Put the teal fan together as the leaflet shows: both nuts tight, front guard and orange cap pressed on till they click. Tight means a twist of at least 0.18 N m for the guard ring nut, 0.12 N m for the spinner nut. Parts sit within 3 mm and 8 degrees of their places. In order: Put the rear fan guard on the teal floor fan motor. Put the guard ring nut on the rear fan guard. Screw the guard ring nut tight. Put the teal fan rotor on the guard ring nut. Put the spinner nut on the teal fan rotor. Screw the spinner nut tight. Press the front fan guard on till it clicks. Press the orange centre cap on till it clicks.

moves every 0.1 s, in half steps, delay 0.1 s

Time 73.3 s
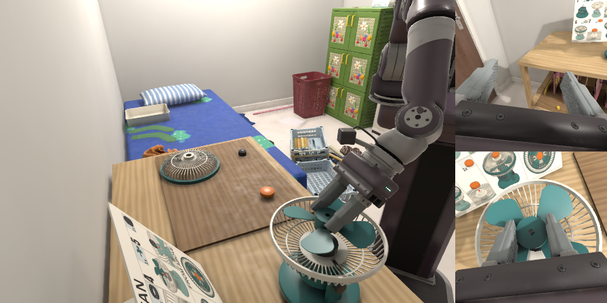C528 R542595350435574484476500597043e599504406 L674596341433508426431530566094e736537350

R500520502
R500518502
R500518502
R501518504
R501518504
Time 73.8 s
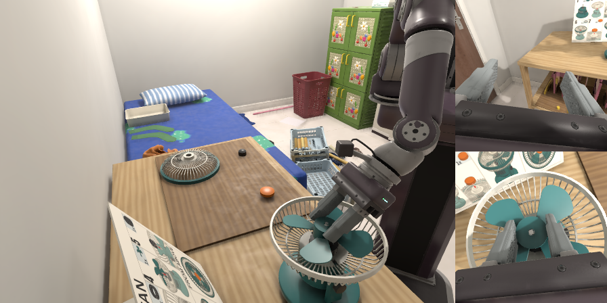C528 R542600350434574484476500597043e599507404 L674596341433508426431530566094e736536350

R500514502
hold
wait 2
R500500502500500500500
hold
hold
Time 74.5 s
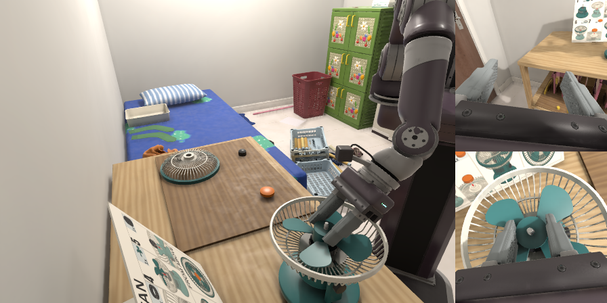C528 R542602350434574484476500597043e599509404 L674596341433508426431530566094e736537350

hold
R500498502
hold
hold
hold
R500498502500500500515
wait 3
R500494502
R499474504
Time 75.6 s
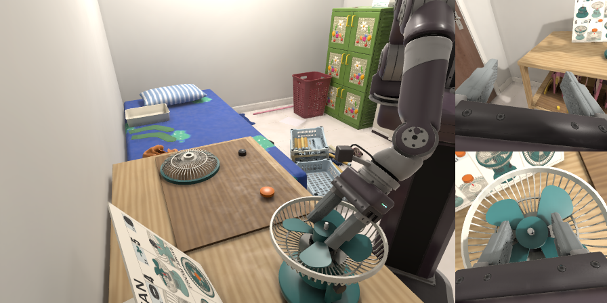C528 R542602350434574484476500597058e599509404 L674596341433508426431530566094e736536350

R498454510500500500494
R489444528503500497500
R476448550506502493500
R462470573509502490500
R454492592510502486500
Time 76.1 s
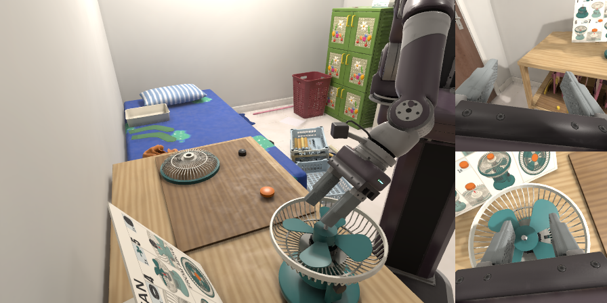C528 R538590357437576486476498597052e597497411 L674596341433508426431530566094e736537350

R452502600510502486500
R454504600509502488500
R459504603507500489500
R463504604503500488500
R465504603500502490500
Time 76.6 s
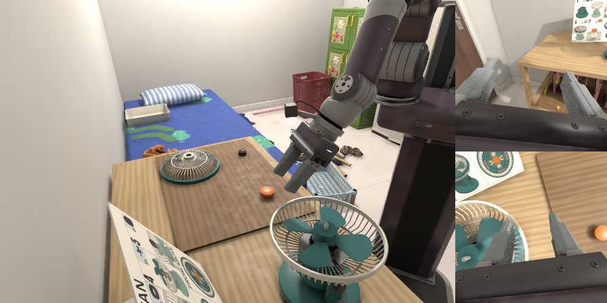C528 R526591384446584491476495597052e590490423 L674596341433508426431530566094e736537350

R469506606502502490500
R471508604502502492500
R475510605499502494500
R479510606497502495500
R483510605497502497500
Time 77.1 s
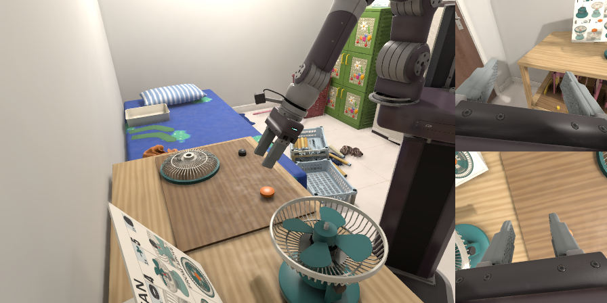C528 R519593409453588491476497597052e584487433 L674596341433508426431530566094e736537350

R485512605497504497500
R487514606496504499500
R492516605496504501500
R496516606495504503500
R498518604495504505500
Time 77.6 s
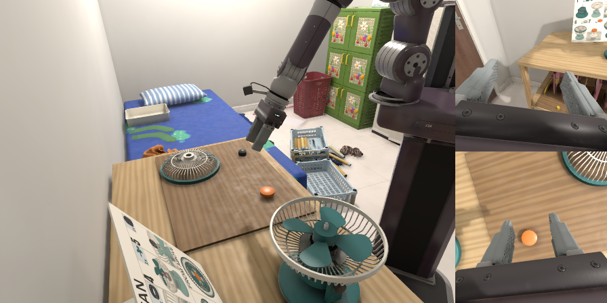C528 R515597440454588487479503598052e581489451 L673595341433508426431530566094e736536350

R500520605496504507500
R502522603498506510500
R505526602499506512500
R507530602499508512500
R509532603499508512500e502540552
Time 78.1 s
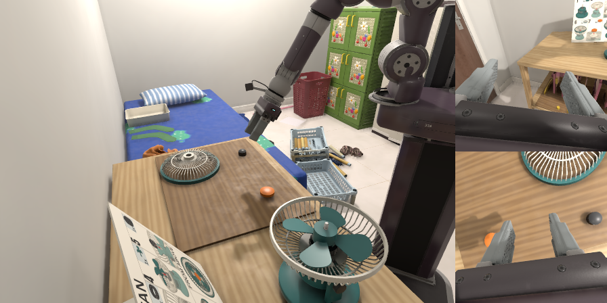C528 R515603465447583485482506598052e582496462 L674595341433508426431530566094e736536350

R512538599501508515500
R512544595505510515500
R514550590507512516500
R513552577507512516500e504560546
R509544556505508512500
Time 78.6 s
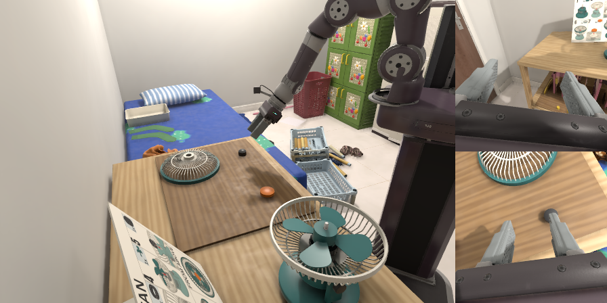C528 R518614491435576490489504599052e584511476 L674595341433508426431530566094e736536350

R506530536504506507500
R503514515
hold
hold
hold
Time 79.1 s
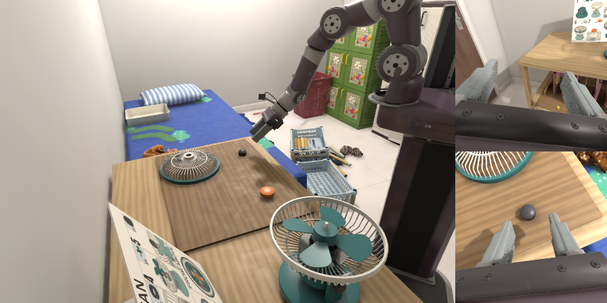C528 R519621500430572495493500600052e584518482 L674595341433508426431530566094e736536350

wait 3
R500500498
hold
hold
R497500497
R479512495
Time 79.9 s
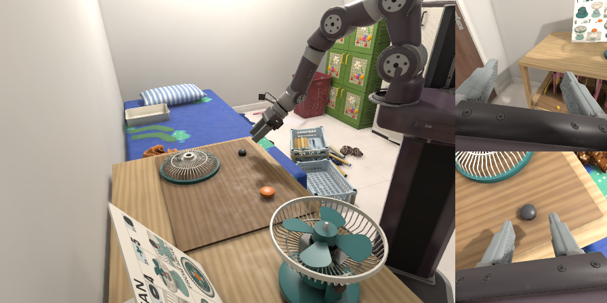C528 R519621500431572495493500600052e584518482 L674595341433508426431530566094e736536350

R457526492
R443540489
R443546489501502502500
R461546491
R481540493
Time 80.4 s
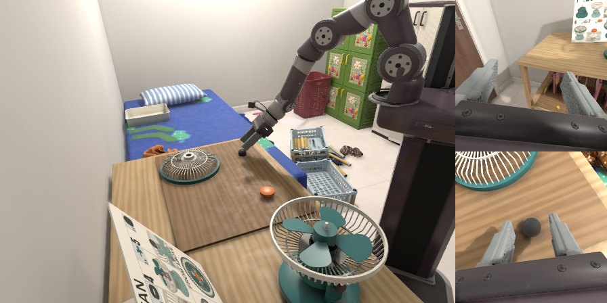C528 R507631497430571496494500600052e575530481 L673595341433508426431530566094e736536350

R495524497
hold
hold
hold
hold
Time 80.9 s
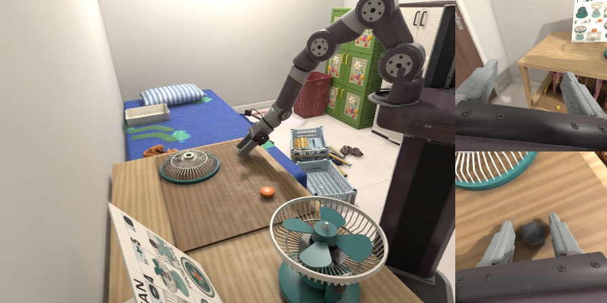C528 R505635497430571496494500600052e574533481 L674595341433508426431530566094e736536350

R500500500500500500460
R500500500500500500460
R500498500500500500460
R502498500500500500490
R502498500500500500490
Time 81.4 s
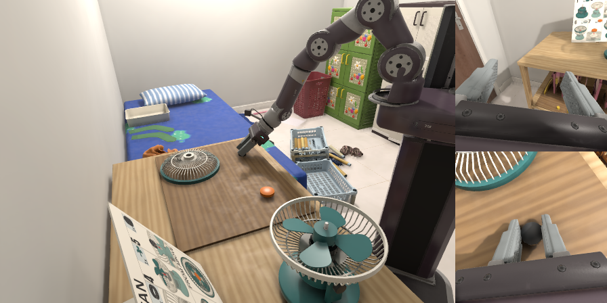C528 R505636497430571496494500600032e574533481 L673595341433508426431530566094e736536350

R500498498500500500490
R500498498
hold
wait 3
R499476494500498500500
R498452481500494500500
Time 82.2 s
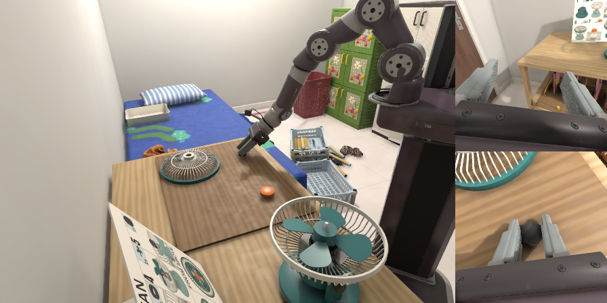C528 R505634496430571496494500600032e575532481 L673595341433508426431530566094e736537350

R497442450500484500500
R495442419500474500500
R495446400500470500500
R496450394498468500500
R501454393498466500500
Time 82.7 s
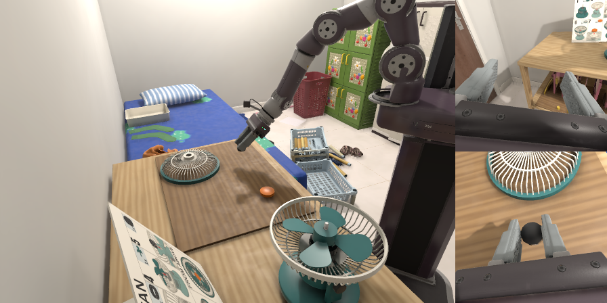C528 R504620479432571484476499597032e576520474 L674595341433508426431530566094e736537350

R503456392498466500500
R507458391498466500500
R509460391498468500500
R514462390498468500500
R518464389498466500500
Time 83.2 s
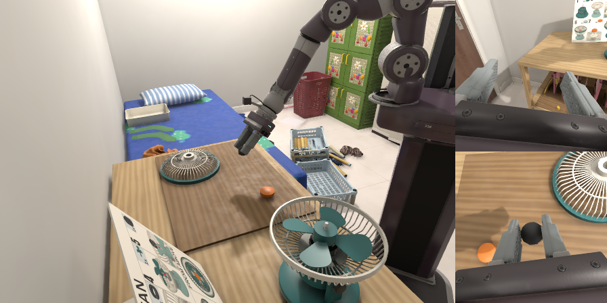C528 R506609450440572464448499586032e576509463 L674595341433508426431530566094e736537350

R522464390498466500500
R526468391498466500500
R528468391498466500500
R534470391498466500500
R537472394498468500500
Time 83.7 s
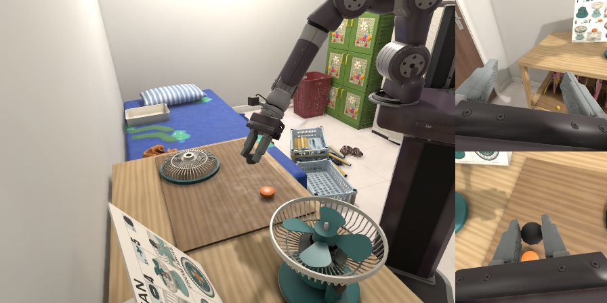C528 R512600421453572448425499566032e578502452 L674595341433508426431530566094e736537350

R542476393498468500500
R543478395498466500500
R547480396498466500500
R551480399500468500500
R554482400500468500500
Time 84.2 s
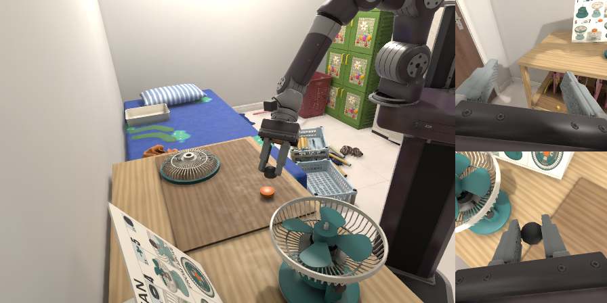C528 R524595392471572437409499542032e580498441 L674596341433508426431530566094e736537350

R558484403498466500500
R560486403498466500500
R561488407498468500500
R559490413498470500500
R546492435498478500500
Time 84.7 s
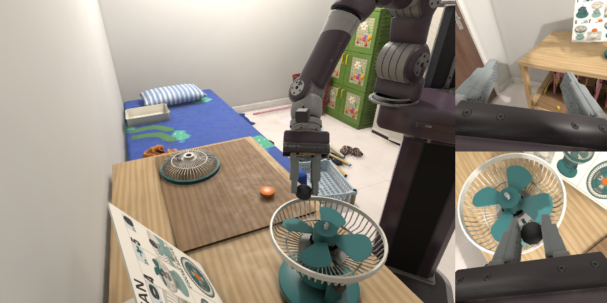C528 R541592364492572431401499511032e582496428 L674596341433508426431530566094e736537350

R530494458499486498500
R517496481498492500500
hold
hold
hold
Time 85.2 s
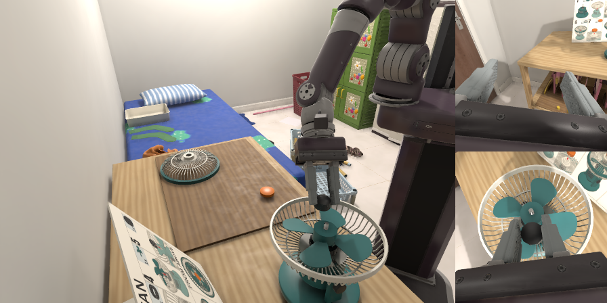C528 R545591358497571430400500504032e583496425 L674596341433508426431530566094e736536350

hold
hold
hold
R501496504
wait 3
R499498485
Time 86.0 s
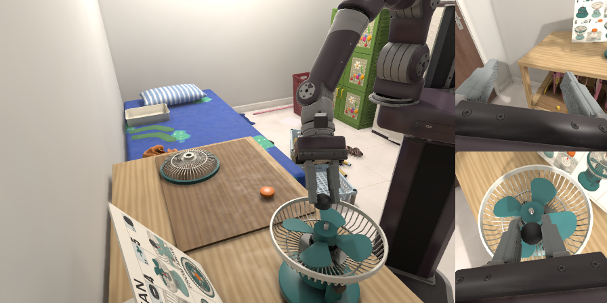C528 R545591359497571430400500504032e583496425 L674596341433508426431530566094e736536350

R499496469
R497496460
R495496460500500500500
R499502469
R499504479
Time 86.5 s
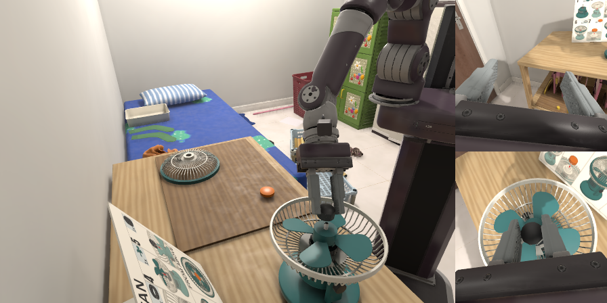C528 R544591349498572430400500504032e581498420 L674596341433508426431530566094e736536350

R500508490
R500508500
R499510504
R500510502
R501508502
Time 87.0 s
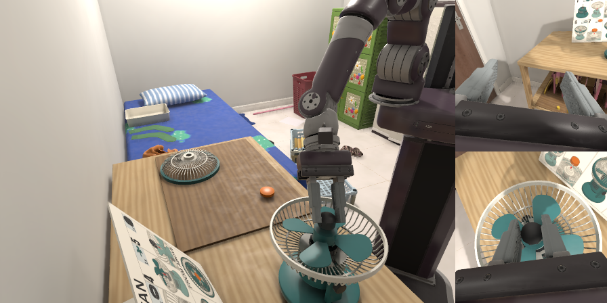C528 R544594347497572430400500504032e581500418 L674596341433508426431530566094e736536350

R501506502
R500504502
hold
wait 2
R500500502
hold
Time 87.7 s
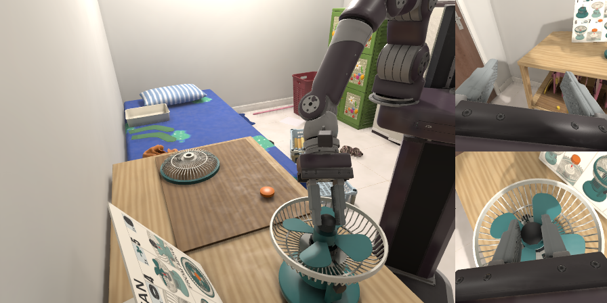C528 R544595347497572430400500504032e580501418 L674596341433508426431530566094e736537350

hold
hold
R500498502
hold
hold
hold
R500498502500500500518
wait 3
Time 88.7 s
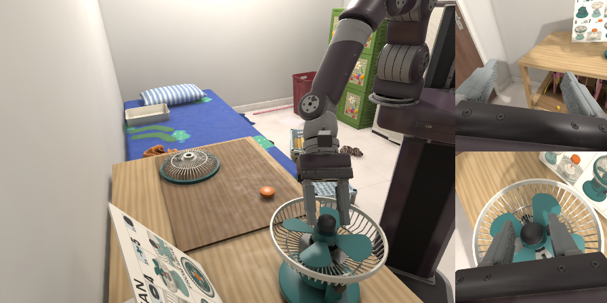C528 R544595347498572430400500504050e580501418 L674596341433508426431530566094e736536350

R501498502502500500500
R501500504515500499500
R501502504525500500500
R501500504533498500500
R501498506537498499500
R499498506535500500500
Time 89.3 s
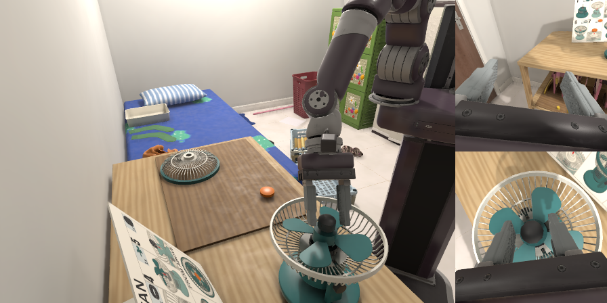C528 R544595348499582443400500503050e579496414 L674596341433508426431530566094e736537350

R499500506535500500500
R501500506537498500500
R500502508537500500500
R498504510539500499500
R498504508537500499500
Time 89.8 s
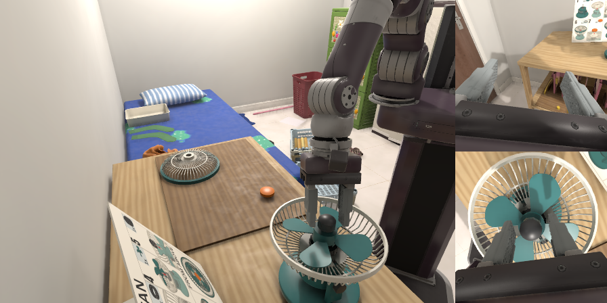C528 R544596350500597477400500501050e579495403 L674596341433508426431530566094e737537350

R498502508533500500500
R500502508526490502494
R501502504514450503500
R501500502506410501500
R501498502502394500500
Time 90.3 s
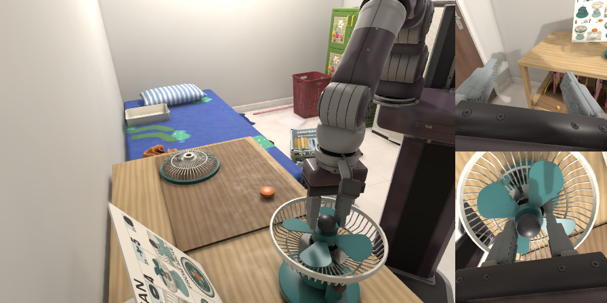C528 R544597351500600500403500475044e579500397 L674596341433508426431530566094e737536350

R500498502502392500500
R500498502502390500500
R501500502502390500500
R501500502500390500500
R500498502500392500500
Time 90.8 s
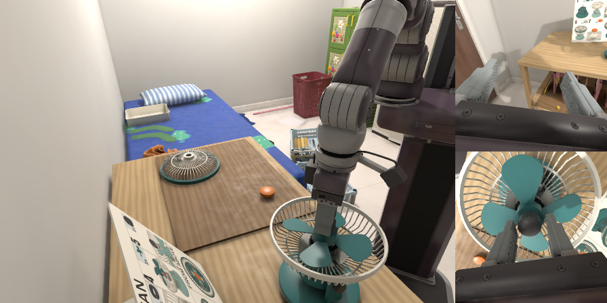C528 R544597351500600500472500404044e579500397 L674596341433508426431530566094e737537350

R499498504502392500500
R500498502502390500500
R500498502502390500500
R501498502502392500500
R501498502502392500500
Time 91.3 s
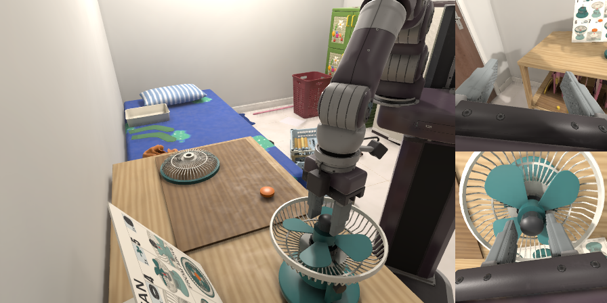C528 R544597351500600500560500420044e578500397 L674596341433508426431530566094e737537350

R500498502502402500500
R500498502500440500500
hold
hold
hold
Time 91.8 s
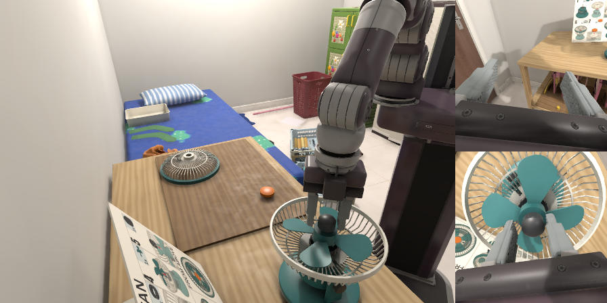C528 R544596351500600500597500475044e578500397 L674596341433508426431530566094e737537350

R503500503
R507500504500500502460
R506498501500500502460
R503498503500500500468
hold
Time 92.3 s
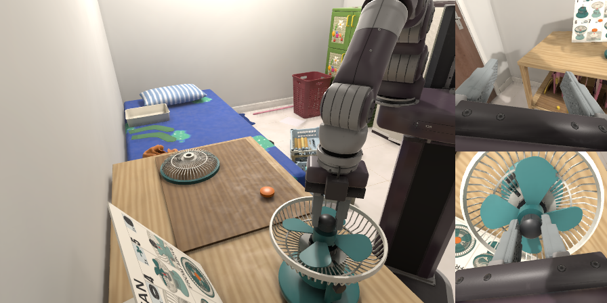C528 R545597351500600500597500475031e579499398 L673596341433508426431530566094e737537350

R501498502500508500500
R501498502500546500500
R501500502498586500500
R501502502499604498500
R501502502499606498500
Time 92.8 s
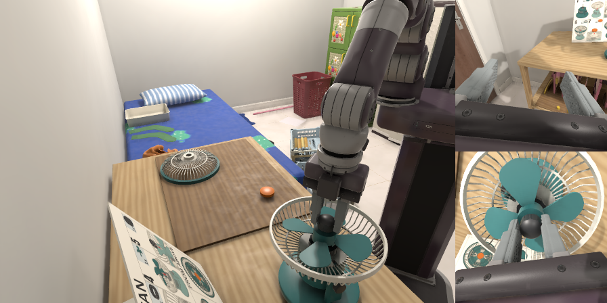C528 R545597351499600500570501429031e579500397 L674596341433508426431530566094e737537350

R501502502496606499500
R501502502496608499500
R501502502496608499500
R501502502497608497500
R501502502497608497500
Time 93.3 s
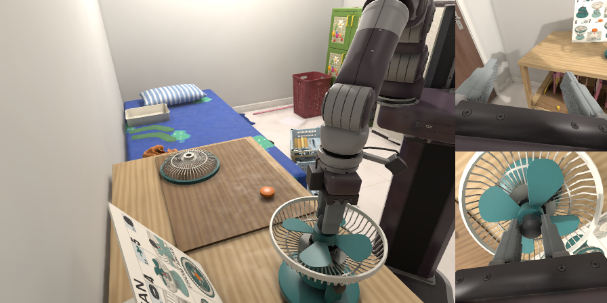C528 R545597351499600500487500401031e579500397 L674596341433508426431530566094e737537350

R501502502496608499500
R501502502496608499500
R501502504496608499500
R501502504498608500500
R501502504498606500500
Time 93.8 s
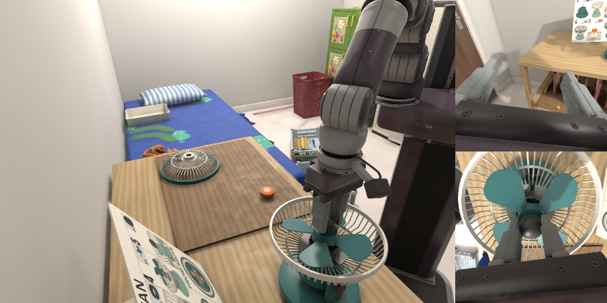C528 R545597350500600500409500459031e579500397 L674596341433508426431530566094e737537350

R503502505498608500500
R503502505498600500500
R503502505500562500500
R503502505500522500500
hold
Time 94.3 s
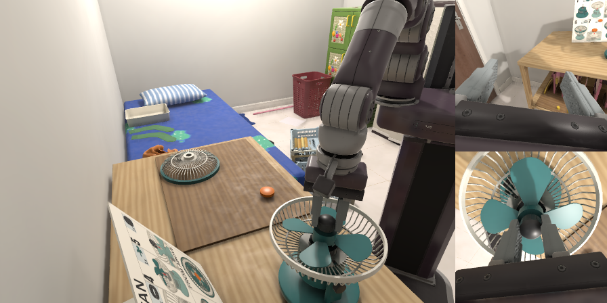C528 R545597350500600500407500536031e579500397 L673596341433508426431530566094e737537350

hold
R501498502500500500500
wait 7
R501498502500500500513
hold
hold
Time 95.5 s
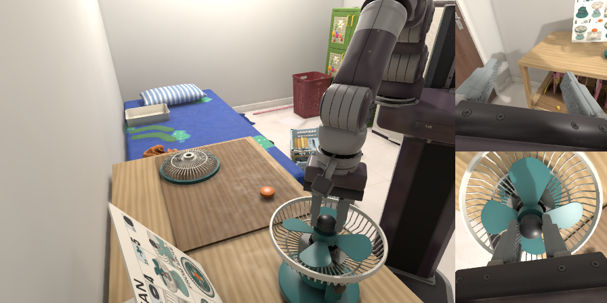C528 R545597351500600500407500537044e579500397 L674596341433508426431530566094e737537350

R500498502500468500500
R501500502502420500500
R501500504501392502500
R501498504501386502500
R501496502502384500500
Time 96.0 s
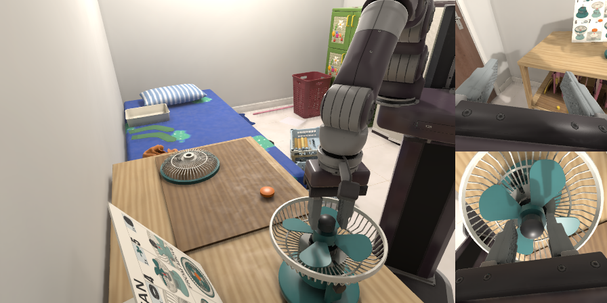C528 R545597351499600500403499477044e579500398 L674596341433508426431530566094e737537350

R501496502502382500500
R500498502502384500500
R500498502502384500500
R500498502502384500500
R500498502502384500500
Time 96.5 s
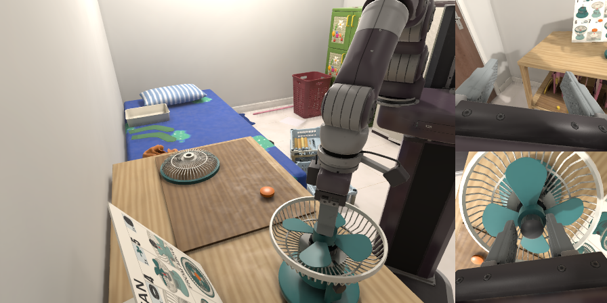C528 R545597351500600500477500403044e579500398 L674596341433508426431530566094e737537350

R500498502502386500500
R501498502502384500500
R501498502502384500500
R500498502502384500500
R500498502502384500500
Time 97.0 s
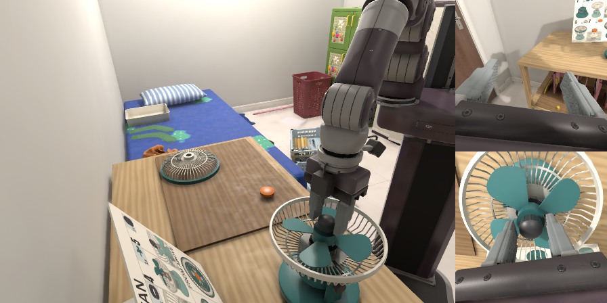C528 R545597351500600500568500427044e579500398 L674596341433508426431530566094e737537350

R500500502502384500500
R501500502502384500500
R501498502502384500500
R500498502501384502500
R500498502501384502500
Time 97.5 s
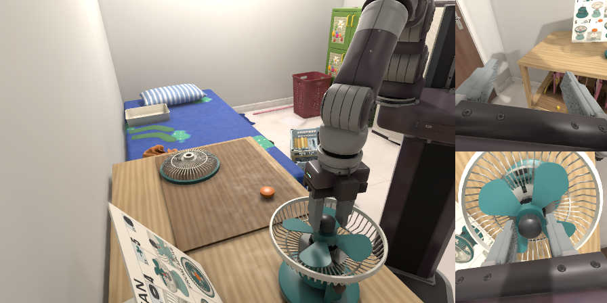C528 R545597351500600500596500527044e579500398 L674596341433508426431530566094e737537350

R501498502502384500500
R500498502502384500500
R500498502502384500500
R500498502502386500500
R501498502500384500500
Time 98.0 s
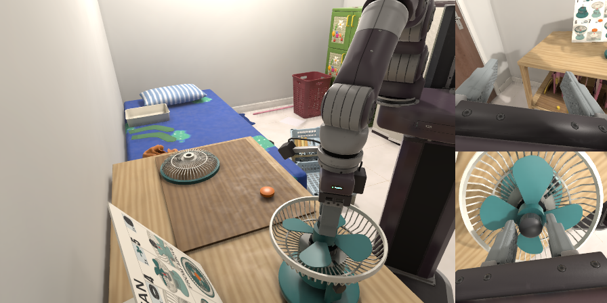C528 R545597351500600500519500598044e579500397 L674596341433508426431530566094e737537350

R501498502500384500500
R500498502500416500500
R500498502500462500500
hold
hold
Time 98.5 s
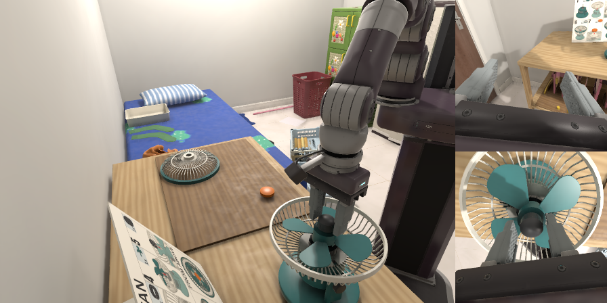C528 R545597351500600500440500580044e579500398 L674596341433508426431530566094e737537350

R500498502500500500460
R500498502500500500460
R501500502500500502461
R501500502
R501500502500512500500
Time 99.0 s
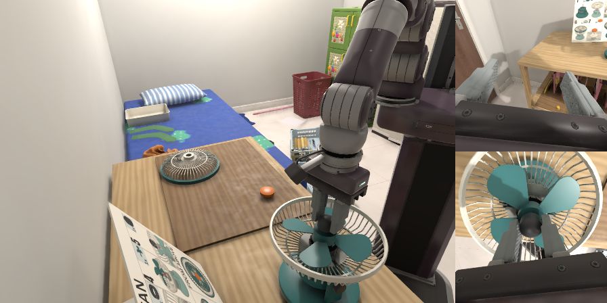C528 R545597351499600500440500580031e579500398 L674596341433508426431530566094e737537350

R501500502500554500500
R501500502498596500500
R501500502499614498500
R501500502499614498500
R501500502496616499500
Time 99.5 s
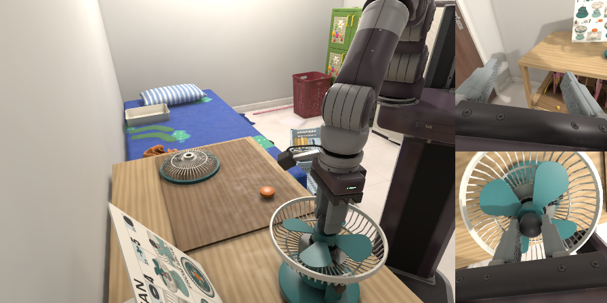C528 R545597351500600501507499600031e579500397 L674596341433508426431530566094e737537350

R501500502496616499500
R501500504496616499500
R501498504496616499500
R501498504496616499500
R501498504498616500500
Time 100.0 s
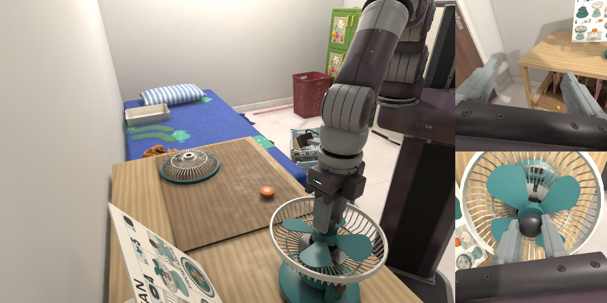C528 R545597350500600500587500549031e579500398 L673596341433508426431530566094e737537350

R501498504498616500500
R503498505498616500500
R503498505498614500500
R503500505498616500500
R503500503498616500500
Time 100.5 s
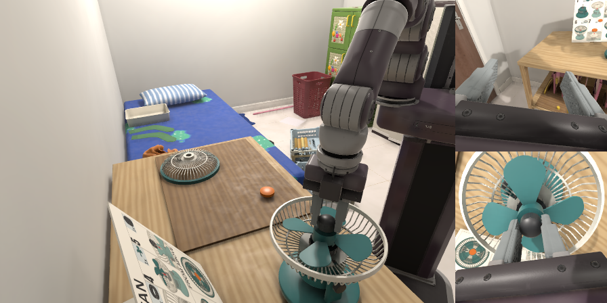C528 R545597351500600500583500444031e579500398 L673596341433508426431530566094e737537350

R503500503496616499500
R503500503496616499500
R503498503497616497500
R503498503497616497500
R504498501496616499500
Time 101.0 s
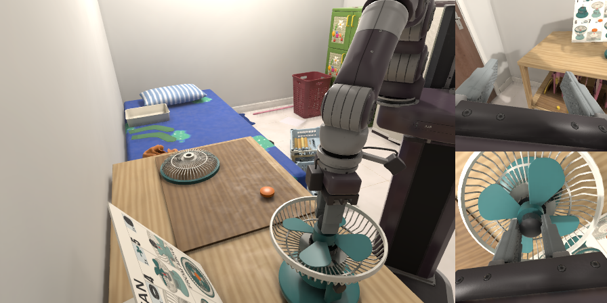C528 R545597351499600501477500403031e579500398 L673596341433508426431530566094e737537350

R504498501496616499500
R504498501496616499500
R502498500496616499500
R502498500496616501500
R502498500496616501500
